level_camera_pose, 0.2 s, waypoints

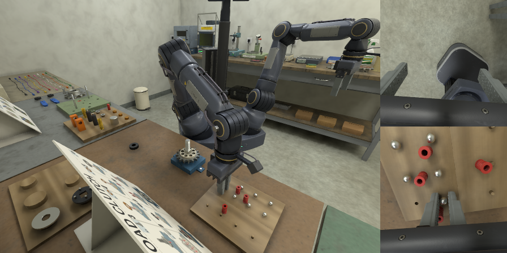R 96 436 385, 0 100 0, -72 0 -69, 14. L 620 243 724, 0 100 0, -79 0 -61, 110. Base. Camera 464, -1 49 87, 100 1 0
R524609346500600500428500431014 L655561431500600500421500439110 B500500500

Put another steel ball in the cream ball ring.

R524609346500600500428500431007
